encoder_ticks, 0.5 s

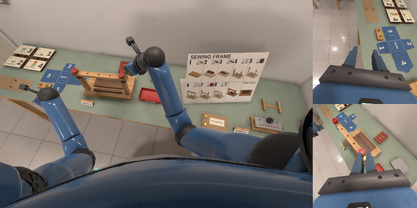R joints -25 21 114 15 -92 165, 568 69 284, 50 50 -70, 71 -70 0, 13. L joints 27 12 94 -25 -63 -148, 553 554 128, 41 64 -65, 84 -54 0, 44. Torso joints 702. Base. Camera 93 -7 808, 45 -5 -89, -12 -99 0
1768,2288,3349,2213,1000,3930,13,2358,2188,3116,1761,1330,370,44,702,0,0,2048

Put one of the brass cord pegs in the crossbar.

1677,2495,3035,2275,1088,3838,6,2358,2188,3116,1761,1330,369,44,702,0,0,2048
